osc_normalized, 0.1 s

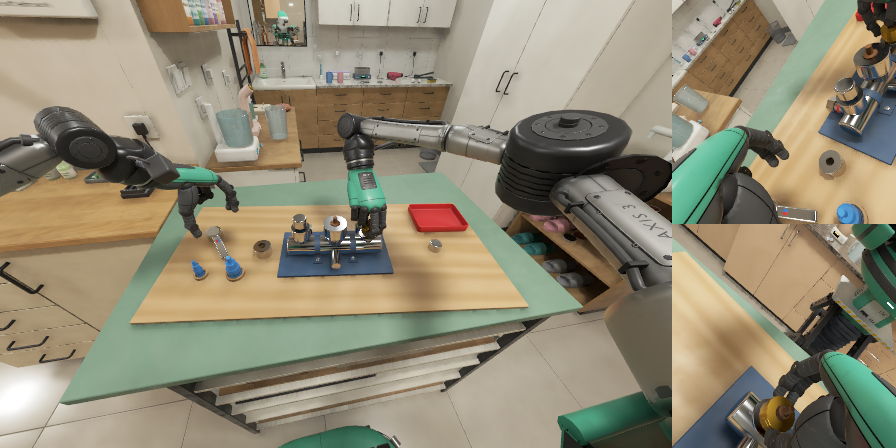R 501 -179 972, 1 -1 -100, -100 -5 0, 29, tips 14 24 124, 24 69 125, 6 68 125, -10 42 56, -22 42 51. L 517 152 1033, -1 0 -100, -81 58 0, 74, tips 15 -2 124, 24 -91 125, 6 -91 125, -10 -40 66, -21 -40 59. Base. Head -11 36. Camera 128 -17 1332, 73 -16 -67, -19 -98 2

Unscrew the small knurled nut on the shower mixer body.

[-0.002, 0.001, -0.002, 0.000, 0.004, -0.059, 0.36, 0.000, -0.012, 0.001, -0.002, 0.010, 0.000, 0.000, 0.010, 0.000, 0.000, 0.000, 0.000, 0.000, 0.000, 0.000, 0.000, 0.000, 0.000, 0.000, 0.000, 0.000, -0.55, 0.000, 0.000, 0.000, 0.000, 0.000, 0.000, 0.000, 0.000, 0.000, 0.000, 0.000, 0.000, 0.000, 0.000, 0.000, 0.000, 0.000, 0.000, 0.000, 0.000]
